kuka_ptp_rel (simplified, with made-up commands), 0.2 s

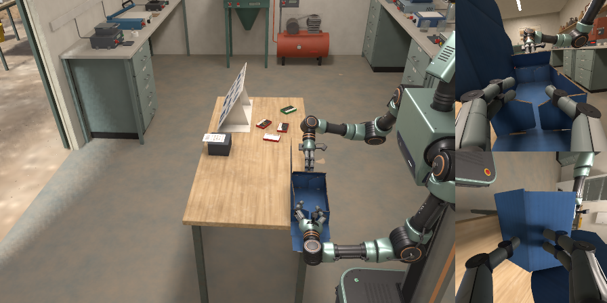R joints 5 31 100 86 -92 -76, 440 -203 891, 2 81 -58, 1 58 82, 37, tips 0 -27 145, 12 27 147, -12 26 146. L joints 8 4 76 94 -93 -15, 450 31 883, -3 -100 1, -98 3 -17, 48, tips 0 32 145, 12 -34 147, -12 -32 146. Torso joints 702. Base. Camera 624 1211 1955, 11 -82 -56, -99 -10 -4

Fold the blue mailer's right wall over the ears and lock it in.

R: PTP_REL {A1 0.92, A2 -3.33, A3 6.00, A4 -12.00, A5 -4.63, A6 5.54}
R: GRIP(35.3)
R: SET_index({index_x 0.0, index_y -0.7, index_z -1.0})
L: GRIP(51.5)
